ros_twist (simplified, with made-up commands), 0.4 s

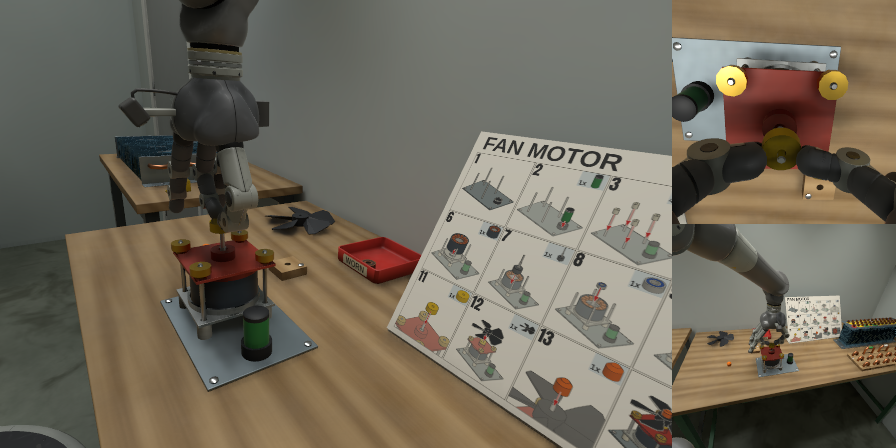R 447 -408 940, 0 4 -100, 13 99 4, 20, tips 0 -24 158, 30 100 175, 0 19 160, -30 95 176. Camera 223 -852 1111, 66 67 -33, 73 -69 5

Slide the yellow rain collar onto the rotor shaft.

twist: {linear: {x: 0.002, y: -0.002, z: -0.055}, angular: {x: 0.00, y: 0.00, z: 0.00}}
gripper: {position: 0.005}
thumb: {thumb_x: 0.000, thumb_y: 0.000, thumb_z: 0.000}
index: {index_x: 0.000, index_y: 0.000, index_z: 0.000}
middle: {middle_x: 0.000, middle_y: 0.000, middle_z: 0.000}
ring: {ring_x: 0.000, ring_y: 0.000, ring_z: 0.000}
